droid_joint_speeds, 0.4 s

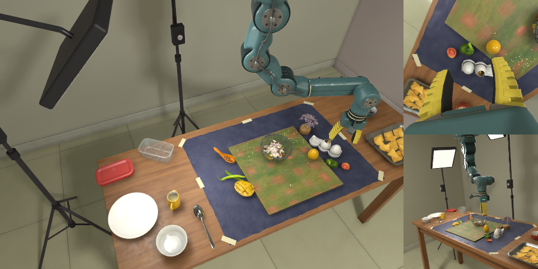R joints 115 -8 42 61 0 -95 -77, -218 -324 188, 0 0 -100, 61 79 0, 68. Torso joints 541. Base. Camera -692 508 1070, 61 -25 -75, -38 -92 0

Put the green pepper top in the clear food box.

[0.00, 0.00, 0.00, 0.00, 0.00, 0.00, 0.00, 0.26, -0.088, 0.000, 0.000, 0.000]
